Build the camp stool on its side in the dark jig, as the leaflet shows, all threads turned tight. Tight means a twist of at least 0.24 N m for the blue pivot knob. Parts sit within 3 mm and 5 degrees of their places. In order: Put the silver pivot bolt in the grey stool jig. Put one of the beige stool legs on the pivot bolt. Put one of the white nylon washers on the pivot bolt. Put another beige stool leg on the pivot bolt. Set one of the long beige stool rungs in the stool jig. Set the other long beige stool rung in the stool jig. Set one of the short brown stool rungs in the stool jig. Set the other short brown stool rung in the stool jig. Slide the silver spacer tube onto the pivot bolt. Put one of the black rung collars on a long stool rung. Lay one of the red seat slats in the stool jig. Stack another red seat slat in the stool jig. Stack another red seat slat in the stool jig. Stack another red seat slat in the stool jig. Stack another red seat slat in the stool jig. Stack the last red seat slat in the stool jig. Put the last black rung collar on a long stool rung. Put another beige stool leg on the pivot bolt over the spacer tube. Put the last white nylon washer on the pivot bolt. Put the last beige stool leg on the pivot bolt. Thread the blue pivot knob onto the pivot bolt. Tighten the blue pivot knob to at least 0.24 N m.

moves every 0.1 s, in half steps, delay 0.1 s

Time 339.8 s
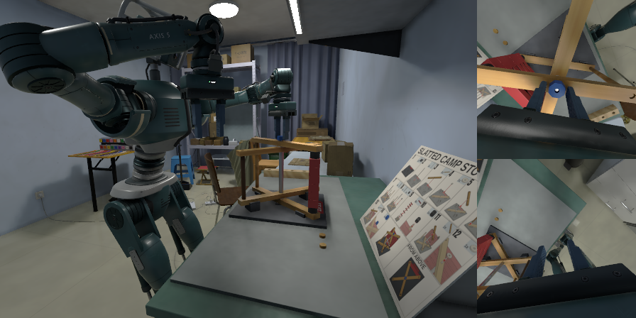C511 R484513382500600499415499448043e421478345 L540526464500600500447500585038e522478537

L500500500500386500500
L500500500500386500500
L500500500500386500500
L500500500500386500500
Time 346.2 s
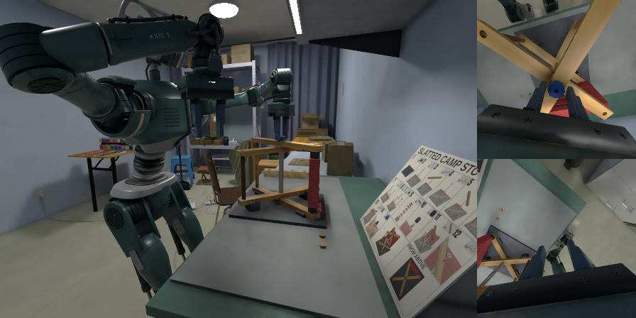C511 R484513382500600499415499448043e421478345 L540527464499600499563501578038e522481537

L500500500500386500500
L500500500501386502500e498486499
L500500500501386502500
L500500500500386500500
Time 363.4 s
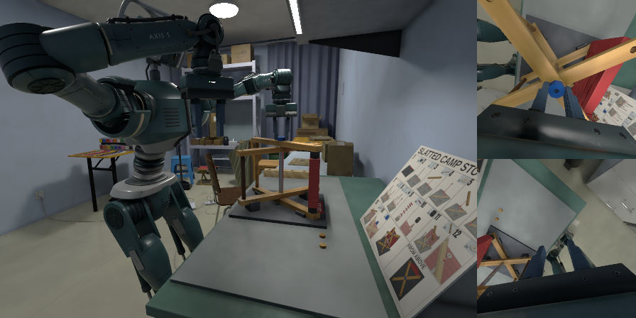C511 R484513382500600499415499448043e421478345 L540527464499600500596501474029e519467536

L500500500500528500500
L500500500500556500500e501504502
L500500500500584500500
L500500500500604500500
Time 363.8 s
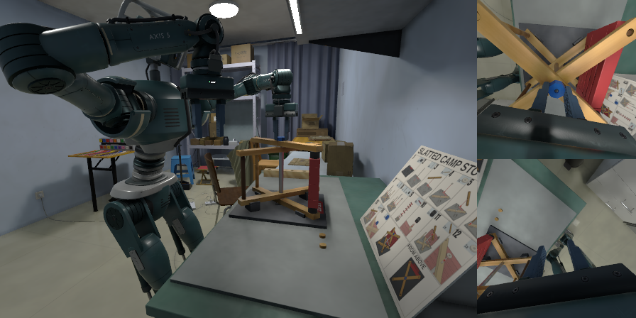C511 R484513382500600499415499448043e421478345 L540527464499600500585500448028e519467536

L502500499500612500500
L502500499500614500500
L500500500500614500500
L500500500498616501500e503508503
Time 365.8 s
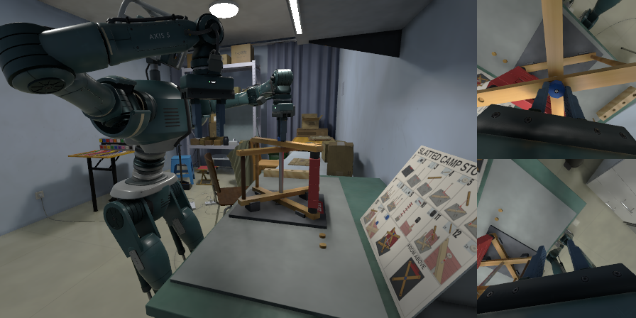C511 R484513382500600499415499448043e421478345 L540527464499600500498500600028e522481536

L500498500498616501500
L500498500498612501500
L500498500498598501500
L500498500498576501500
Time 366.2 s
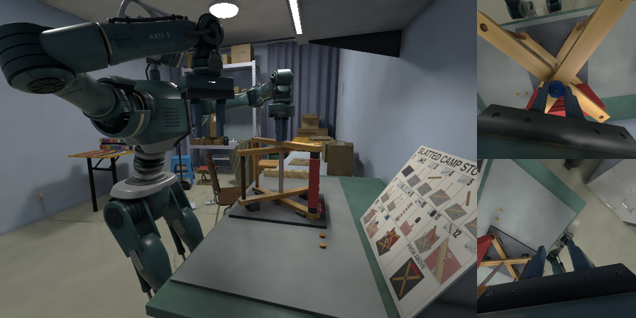C511 R484513382500600499415499448043e421478345 L540527464499600500571501571028e523482536

L500498500498544501500
L500498500500520500500
hold
hold
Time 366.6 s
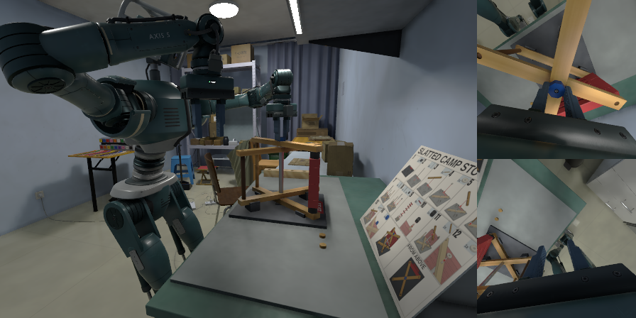C511 R484513382500600499415499448043e421478345 L540527464499600500586501551029e523483536

L501498502500504500515
hold
hold
hold
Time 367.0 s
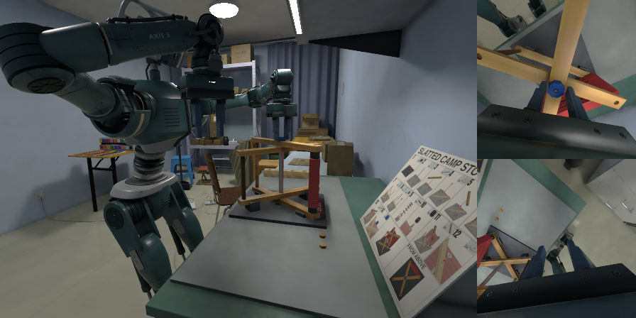C511 R484513382500600499415499448043e421478345 L540527464499600500587501550042e523483536

hold
L499494502500498500500
L496484507500494500500
L494470521500490500500
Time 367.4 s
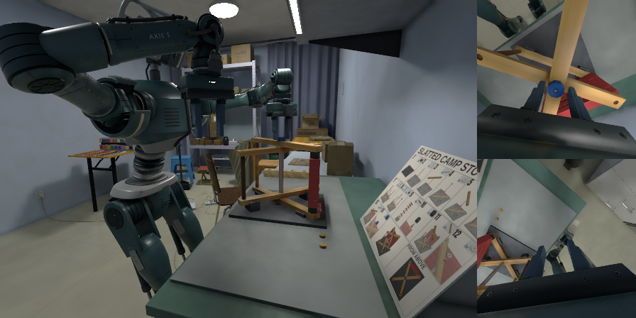C511 R484513382500600499415499448043e421478345 L540526464499600500586501550044e523483536

L492464536500484500500
L488468560500476500500e487482556
L483478578500470500500e481488576
L480486589500466500500e476494582
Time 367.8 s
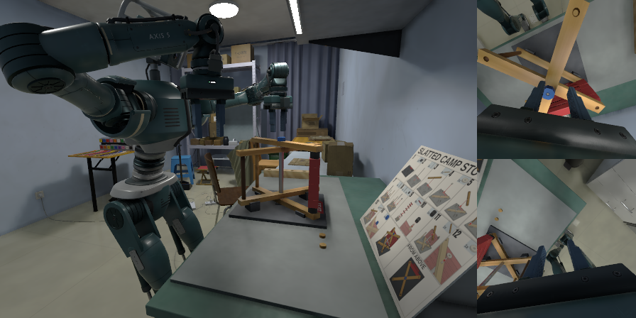C511 R484513382500600499415499448043e421478345 L538520474500600499578501562044e521479544

L479488592500464500500
L479488594501462502500
L479488594501464502500
L479490592502464499500
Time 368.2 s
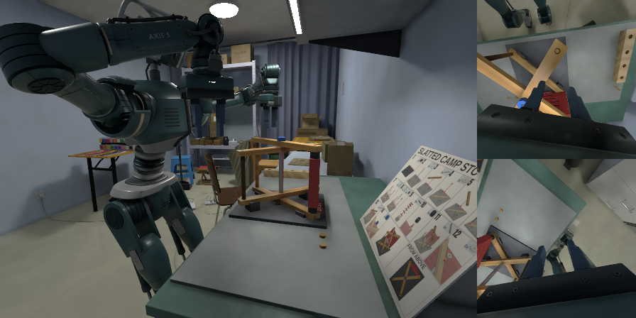C511 R484513382500600499415499448043e421478345 L534517494500600499559501581044e515479562

L481490585502466499500
L483492572501472502500
L488492558501478502500
L490496538500484500500
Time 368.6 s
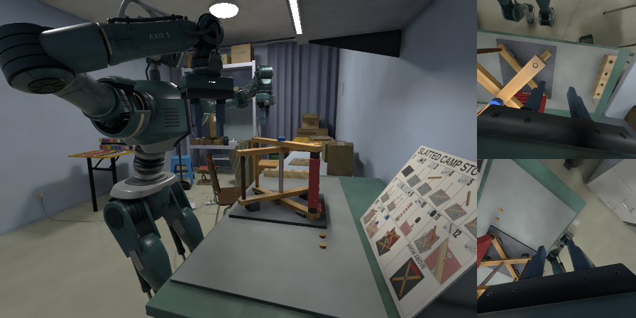C511 R484513382500600499415499448043e421478345 L530515510500600499539501592044e506481577

L494496523500490500500
L499498511
L501500504
hold
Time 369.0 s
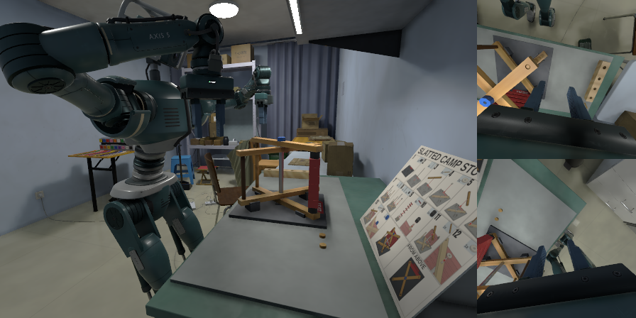C511 R484513382500600499415499448043e421478345 L529514515500600499534501594044e502482581

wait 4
L500502500
hold
hold
hold
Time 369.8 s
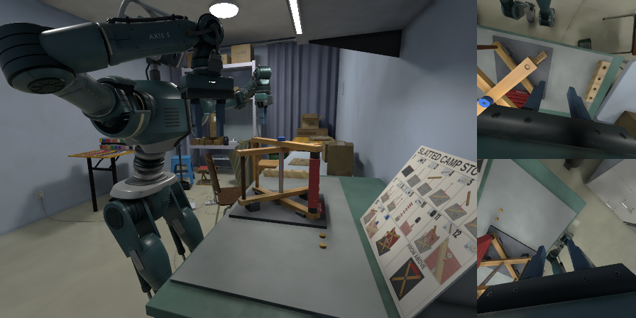C511 R484513382500600499415499448043e421478345 L529514515500600500534501594044e502482581

hold
hold
hold
hold
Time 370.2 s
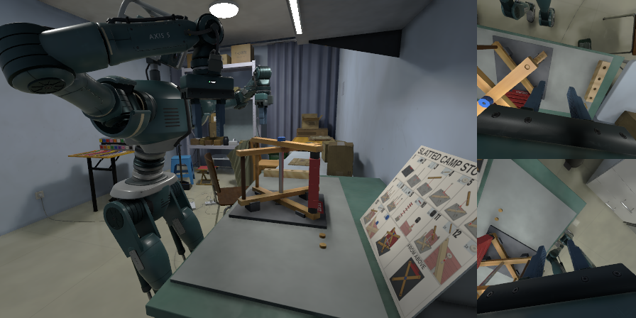C511 R484513382500600499415499448043e421478345 L529514515500600500534501594044e502482581

hold
hold
hold
hold
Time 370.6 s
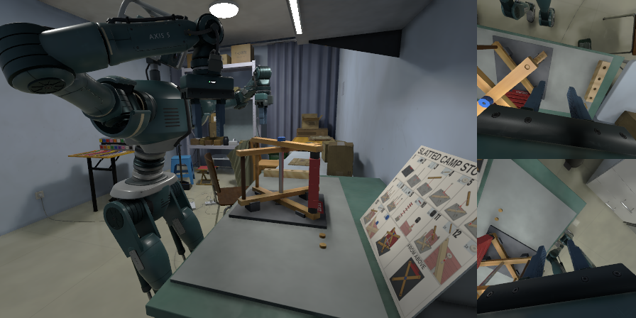C511 R484513382500600499415499448043e421478345 L529514515500600500534501594044e502482581

done
